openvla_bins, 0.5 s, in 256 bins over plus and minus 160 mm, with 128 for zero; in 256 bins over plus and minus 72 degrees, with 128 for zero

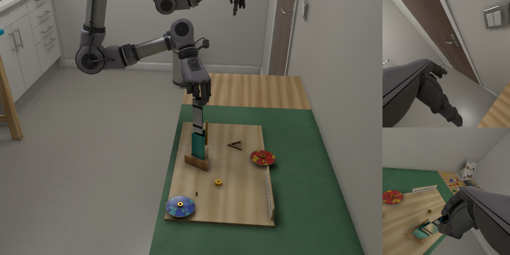R 30 -90 1234, 0 84 54, 43 49 -76, 22, tips 15 25 124, 22 60 125, 5 63 125, -12 43 56, -28 40 51. L 236 -590 1905, 7 83 56, -40 53 -74, 96, tips 15 12 123, 26 -105 124, 5 -106 125, -16 -106 122, -40 -102 103. Base. Camera 862, 0 -84 -54

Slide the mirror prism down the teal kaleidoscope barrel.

132 136 132 129 126 128 19 128 128 128 128 128 128 128 128 128 128 128 128 128 128 128 128 128 128 128 128 128 255 128 128 128 128 128 128 128 128 128 128 128 128 128 128 128 128 128 128
